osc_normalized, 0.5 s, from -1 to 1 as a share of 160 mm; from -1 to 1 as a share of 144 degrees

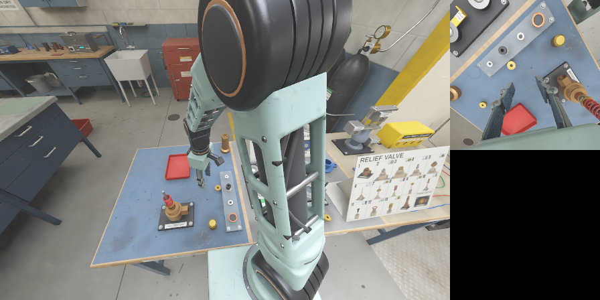R 377 170 1018, 0 1 -100, -91 40 1, 56. Base. Camera 0 126 1576, 69 -8 -72, -11 -99 0

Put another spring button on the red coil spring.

[0.127, -0.283, -0.411, -0.001, 0.000, 0.134, 0.18, 0.000, 0.000, 0.000]
